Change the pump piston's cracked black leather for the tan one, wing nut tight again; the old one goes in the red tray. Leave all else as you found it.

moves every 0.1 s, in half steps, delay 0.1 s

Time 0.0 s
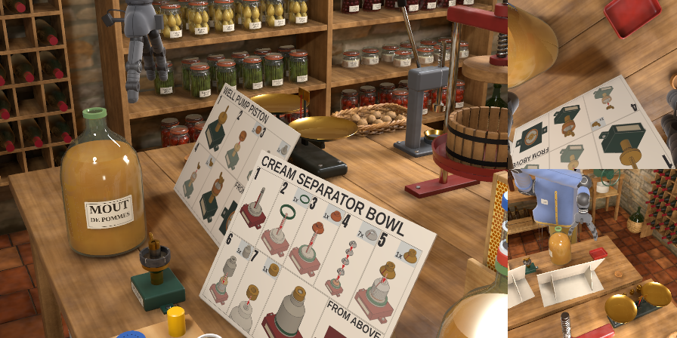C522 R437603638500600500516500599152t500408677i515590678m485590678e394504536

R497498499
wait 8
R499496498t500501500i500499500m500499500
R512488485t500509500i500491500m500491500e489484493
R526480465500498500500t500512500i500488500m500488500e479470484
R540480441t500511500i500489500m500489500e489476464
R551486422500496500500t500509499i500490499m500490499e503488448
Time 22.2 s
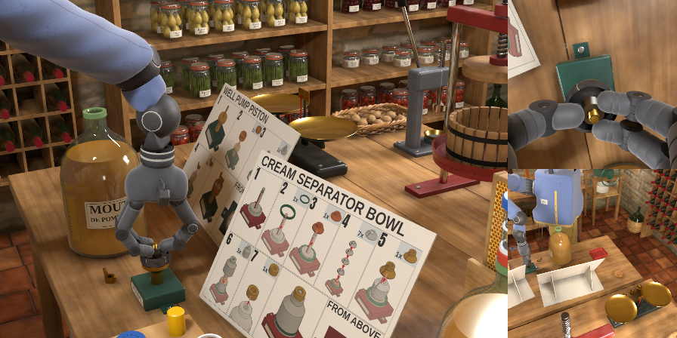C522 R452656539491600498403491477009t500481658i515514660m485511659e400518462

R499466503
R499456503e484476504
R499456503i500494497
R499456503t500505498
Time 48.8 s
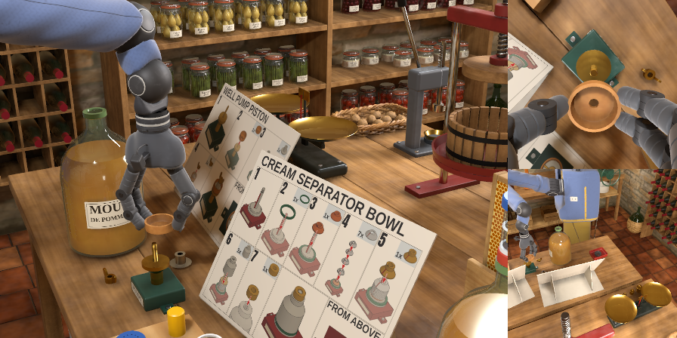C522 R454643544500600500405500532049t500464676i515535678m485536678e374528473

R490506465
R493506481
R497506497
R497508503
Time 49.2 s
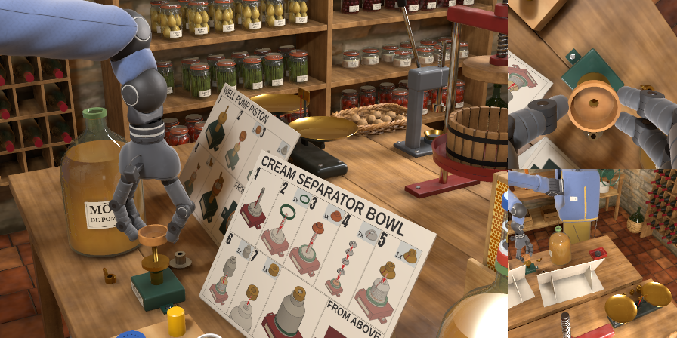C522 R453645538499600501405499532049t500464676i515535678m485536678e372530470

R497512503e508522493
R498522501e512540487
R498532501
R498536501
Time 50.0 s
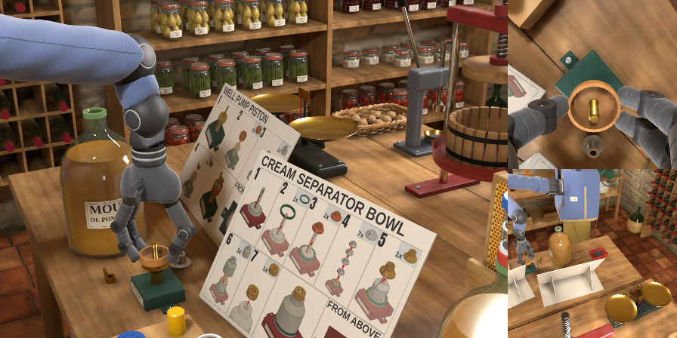C522 R453656538499600501405499532049t500464676i515535678m485536678e375538468

hold
Rt500508498m500492498
Rt500500502i500501501m500500501
Rt500479507i500521505m500520505
Rt500457504i500538504m500543503
Rt500452499i500548499m500547499
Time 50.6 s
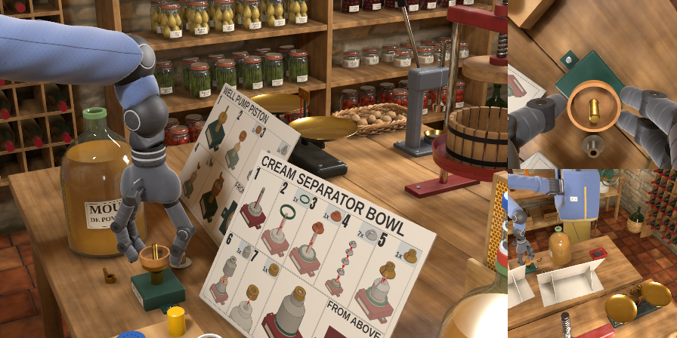C522 R453656538499600501405499532070t500454681i515546682m485545682e375538468

Rt500464494i500533496
Rt500482495i500519496m500517496
Rt500492497i500509497m500509497
Rt500498500
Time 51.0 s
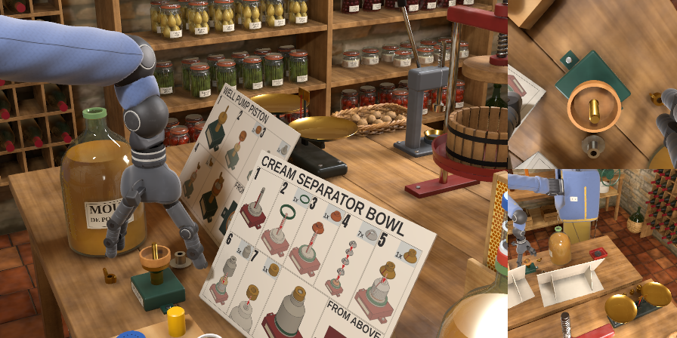C522 R453656538499600501405499532152t500410677i515587679m485588679e375538468

Rt500503499i500498499m500497499
R499486503t500512500i500489500m500488500
R497476503i500488500m500488500
R496470501t500510500i500489500m500489500
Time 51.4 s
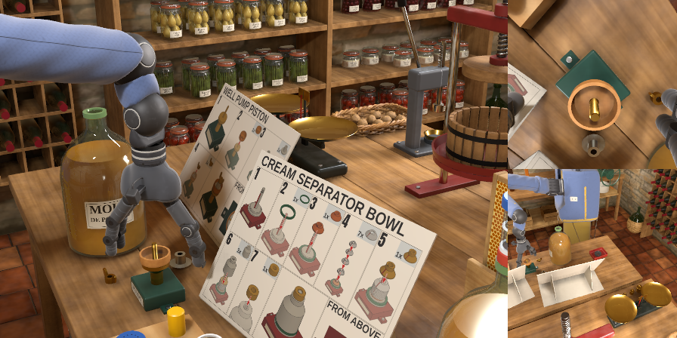C522 R453654538499600501405499532142t500417677i515582679m485581678e375538468

R498468501t500507500i500490500m500489500
R498468501t500506500i500489500m500489500
R499470503t500506500i500489500m500489500
R500470513500498500500t500506500i500489500m500489500e502484512
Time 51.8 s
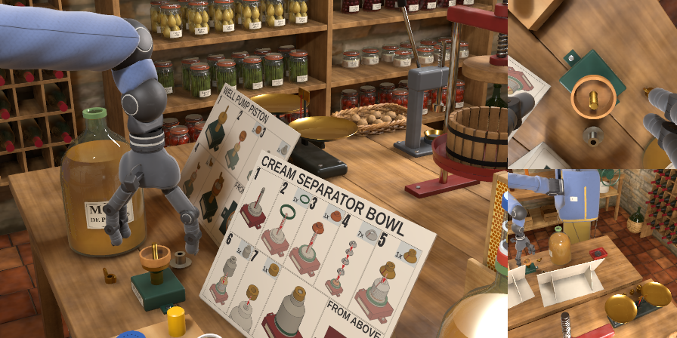C522 R452648538500600501405499532120t500426677i515569679m485568678e374536468

R504472522501496502500t500507500i500489500m500489500
R506478534501492502500t500508500i500489500m500488500
R510488545499492503500t500509500i500489500m500488500
R512494551499490503500t500509499i500489499m500488497
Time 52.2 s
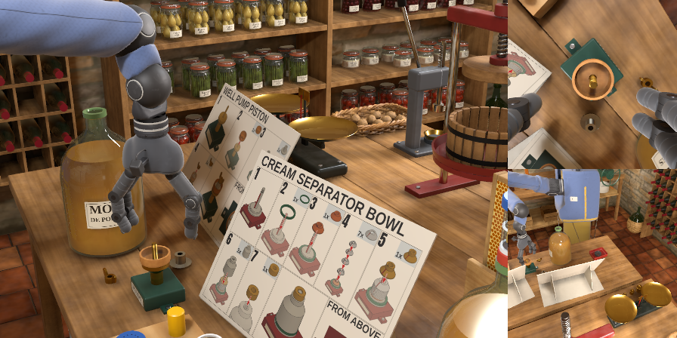C522 R454643545498600501404498528095t500436677i515554678m485553678e377531474

R511498555501488504500t500509499i500488493m500488491
R509504554501488504500t500509500i500488489m500488486
R509510550501488502500t500509500i500487483m500488485e532498542
R509520548501486502500t500511496i500489488m500489490e532502542
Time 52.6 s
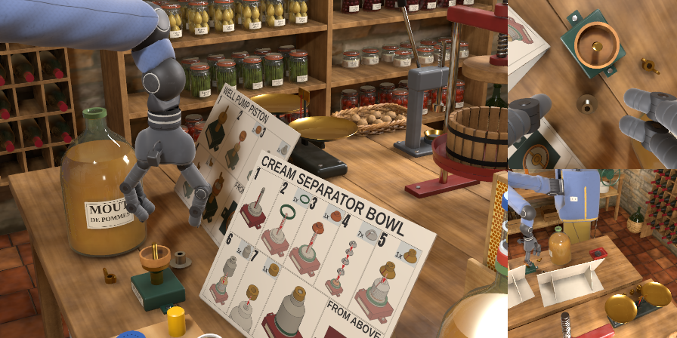C522 R457645556495600501402495519068t500447677i515538667m485536665e384529484

R509528543501486504500t500512490i500490492m500490495e532510537
R509536537501486504500t500512486i500491498m500492499
R506542530501486502500t500512486i500494500
R502544523501488502500t500510491i500496500m500497500
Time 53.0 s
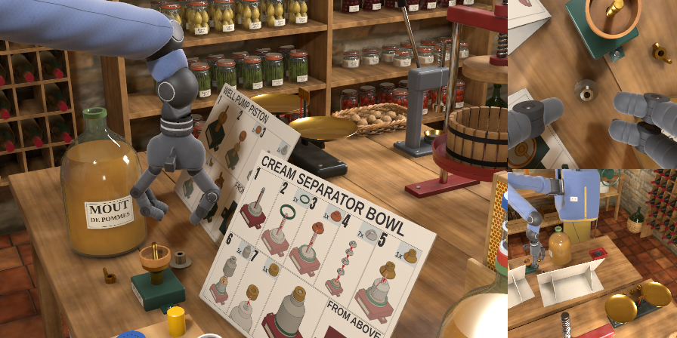C522 R459653565492600500401492508041t500463663i515527660m485526660e391532492

R500544517501488502500t500508496
R500542513501490502500t500506499e524538508
R501540508501492502500t500505500e523550498
R499534504t500499499i500498499m500499499e518544496
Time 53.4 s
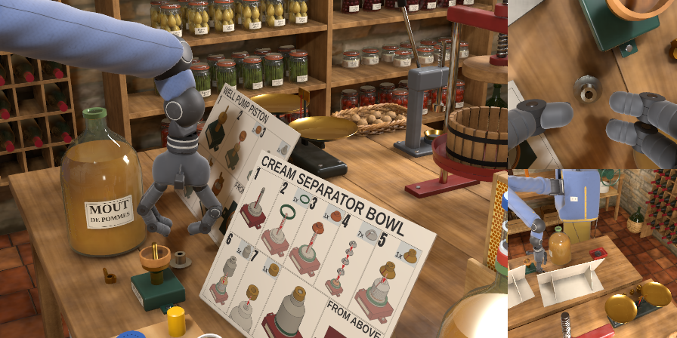C522 R460663567490599500401490500031t500472659i515525660m485525660e396539494

R497526503500496500500t500502500i500499500m500499500
R497516503t500502500
R497512503500498500500
R498506501
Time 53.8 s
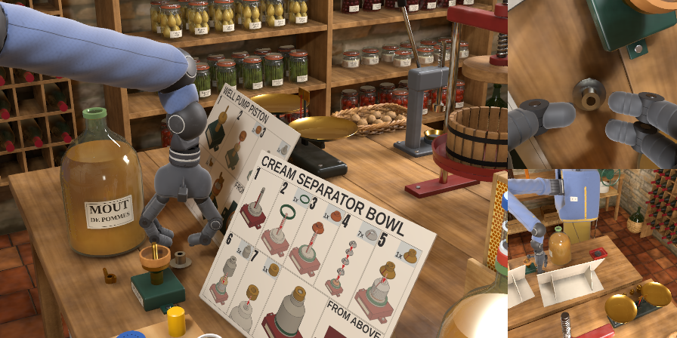C522 R460668568490599500401490498028t500473659i515524660m485524660e398542494

R498500501
hold
hold
R499504503
R499512503
